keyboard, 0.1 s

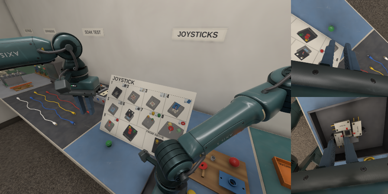R 57 442 138, 0 100 -1, 51 1 86, 20. L -203 247 323, -1 100 0, -100 -1 9, 21. Base. Camera 473, 0 51 86, 100 0 0

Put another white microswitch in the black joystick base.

R> d1 r5 w1 z10
